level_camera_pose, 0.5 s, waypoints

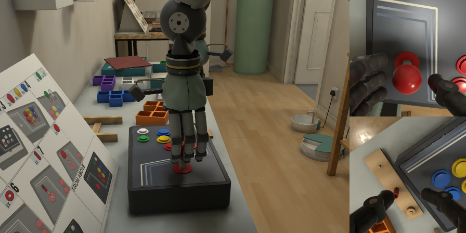R 42 277 782, 1 100 0, -41 0 -91, 30, tips 0 -25 145, 23 103 129, 0 23 147, -23 103 129. L 14 299 571, 1 100 0, -19 0 98, 47, tips 0 33 145, 23 -31 146, 0 -32 147, -23 -32 147. Base. Camera 404, 0 38 92, 100 1 0
R510569445501600500459500409030t500500500i500500500m500500500r500500500 L504575393501600500481500598047t500500500i500500500m500500500r500500500 B500500500

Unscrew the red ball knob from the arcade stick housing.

L504575393500600500579500562039t500494500i500505500m500505500r500506500
